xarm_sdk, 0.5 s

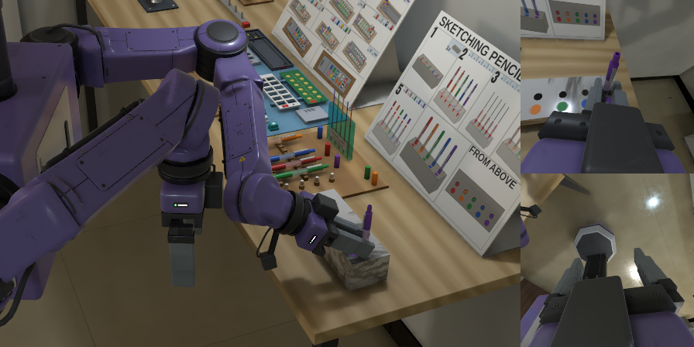R 341 -202 246, 0 0 -100, 0 -100 0, 94. L 596 41 74, 86 15 -50, 17 -99 0, 22. Base. Camera 442 -1065 953, -1 83 -56, 100 2 2
right.set_servo_cartesian([340.8, -201.8, 245.6, -179.9, -0.1, 0.1])
right.set_gripper_position(850)
left.set_servo_cartesian([596.3, 40.8, 74.2, -179.8, -60.2, 9.6])
left.set_gripper_position(196)
base.move(0.0, 0.0, 0.0)

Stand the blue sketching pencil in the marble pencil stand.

right.set_servo_cartesian([340.8, -201.8, 245.7, -179.9, -0.1, 0.1])
left.set_servo_cartesian([576.0, 42.0, 85.2, -181.6, -55.5, 12.4])
base.move(-0.1, 0.0, 0.0)
